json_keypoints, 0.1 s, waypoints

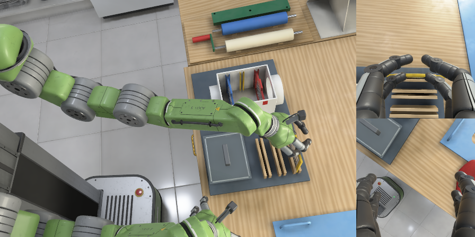R 587 -183 158, 20 28 -94, 68 -73 -7, 126, tips 18 -74 147, 18 74 147, -18 74 147, -18 -74 147. L 825 59 136, 64 8 -76, 12 -99 0, 13, tips 18 16 144, 18 -12 143, -18 -23 146, -18 24 146. Base. Camera 622 -341 1064, -14 46 -88, 99 1 -16
{"right": {"points": [563.5, -216.3, 270.9, 537.3, -129.8, 163.3, 637.4, -235.8, 153.0], "thumb": [18.4, -73.8, 146.7], "index": [18.4, 73.7, 146.7], "middle": [-18.4, 73.7, 146.7], "ring": [-18.4, -73.6, 146.7]}, "left": {"points": [748.4, 49.4, 228.0, 827.2, 42.2, 136.3, 823.2, 74.9, 136.2], "thumb": [18.4, 16.4, 144.1], "index": [18.4, -12.4, 143.4], "middle": [-18.4, -23.3, 145.8], "ring": [-18.4, 23.7, 145.8]}, "base": [0.0, 0.0, 0.000]}

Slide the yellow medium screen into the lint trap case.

{"right": {"points": [563.6, -216.3, 271.2, 536.1, -130.5, 163.4, 637.6, -235.1, 153.3]}, "left": {"points": [747.7, 50.5, 268.0, 827.1, 34.6, 176.0, 821.5, 84.4, 176.1], "thumb": [18.4, 23.3, 147.1], "index": [18.4, -23.1, 146.6], "middle": [-18.4, -22.9, 146.8], "ring": [-18.4, 23.0, 146.9]}, "base": [0.2, 0.2, 0.000]}
